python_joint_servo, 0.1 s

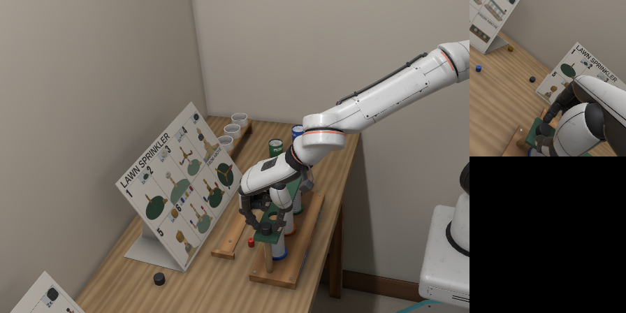R joints -36 -1 113 -41 46 36, 536 289 184, 0 0 -100, 99 10 0, 14, tips 22 41 176, 22 90 178, 10 63 99, -14 59 88, -31 57 79. Torso joints 431. Base. Camera 147 1163 1046, 38 -73 -57, -91 -40 -9
arm.servo_j([-0.636, -0.026, 1.964, -0.719, 0.803, 0.635])
arm.gripper.move(0.014)
arm.move_thumb(0.022, 0.041, 0.176)
arm.move_index(0.022, 0.090, 0.178)
arm.move_middle(0.010, 0.063, 0.099)
arm.move_ring(-0.014, 0.059, 0.088)
arm.move_little(-0.031, 0.057, 0.079)
torso.move(0.431)
base.move(0.000, 0.000, 0.000)

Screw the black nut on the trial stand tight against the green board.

arm.servo_j([-0.635, -0.025, 1.962, -0.719, 0.803, 0.635])
arm.gripper.move(0.015)
arm.move_thumb(0.013, 0.041, 0.176)
arm.move_index(0.030, 0.090, 0.178)
arm.move_middle(0.010, 0.063, 0.098)
arm.move_ring(-0.014, 0.059, 0.087)
arm.move_little(-0.030, 0.057, 0.079)
